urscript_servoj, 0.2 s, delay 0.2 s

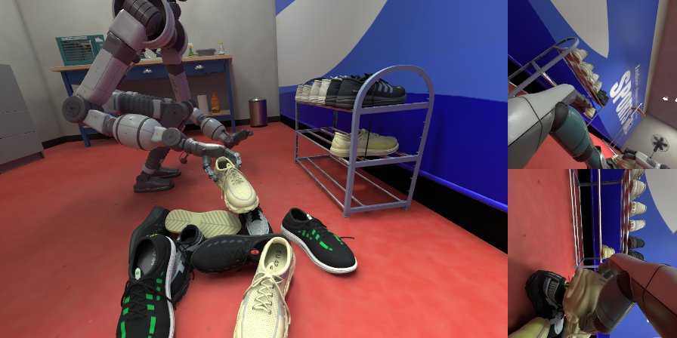R joints 3 6 24 116 -10 -9 -26, 445 -538 207, 38 -73 -57, 92 34 17, 70, tips 23 14 153, 30 105 155, 6 104 155. L joints 43 34 -42 82 -11 57 105, 524 44 223, -18 -98 5, -91 15 -38, 119, tips 21 13 152, 30 -130 154, 6 -130 154. Torso joints 27. Camera 487 -1363 501, 8 94 -33, 99 -11 -8
servoj([0.0578, 0.1128, 0.4204, 2.0288, -0.1731, -0.1533, -0.4577]) # right
rq_move(105) # right
set_thumb([0.023, 0.014, 0.153]) # right
set_index([0.030, 0.105, 0.155]) # right
set_middle([0.006, 0.104, 0.155]) # right
servoj([0.7544, 0.5957, -0.7320, 1.4296, -0.1866, 0.9899, 1.8258]) # left
rq_move(0) # left
set_thumb([0.021, 0.013, 0.152]) # left
set_index([0.030, -0.130, 0.154]) # left
set_middle([0.006, -0.130, 0.154]) # left
set_torso([0.027])

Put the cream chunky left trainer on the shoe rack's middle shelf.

servoj([0.0090, 0.2846, 0.2865, 2.1261, -0.1632, -0.1671, -0.4801]) # right
rq_move(137) # right
set_thumb([0.023, 0.043, 0.149]) # right
set_index([0.030, 0.084, 0.153]) # right
set_middle([0.006, 0.093, 0.153]) # right
